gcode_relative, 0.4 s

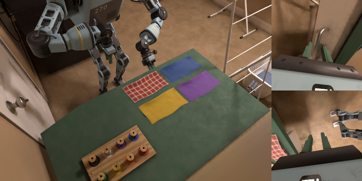R 369 -208 867, 0 0 -100, -99 15 0, 29. L 548 26 711, 76 -13 -64, 63 -11 77, 32. Base. Camera 1061 -619 1645, -43 39 -81, 68 74 0

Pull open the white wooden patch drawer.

T1 G91 G1 X0.0 Y0.0 Z-0.5
T2 G91 G1 X2.0 Y-0.7 Z-1.6
